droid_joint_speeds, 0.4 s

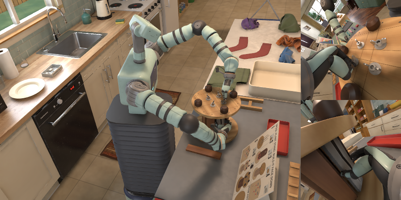R joints 79 47 -120 81 43 53 88, 471 -68 117, -39 88 -27, 91 41 1, 40, tips 15 12 104, 19 64 105, 4 65 105. L joints 118 36 -123 82 -18 49 84, 487 1 242, 0 0 -100, 18 98 0, 0, tips 18 -37 67, 15 -39 104, 5 -37 62. Torso joints 295. Base. Camera 415 -1307 1234, -21 77 -60, 98 19 -11

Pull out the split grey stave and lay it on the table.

[0.00, 0.00, 0.00, 0.00, 0.00, 0.00, 0.00, 0.69, 0.000, 0.000, 0.000, 0.000, 0.000, 0.000, 0.000, 0.000, 0.000, 0.05, 0.02, 0.00, 0.16, 0.03, -0.13, 0.08, 1.00, 0.000, 0.000, 0.000, 0.000, 0.002, 0.000, 0.000, 0.000, 0.000, 0.000, 0.000, 0.000, 0.000]
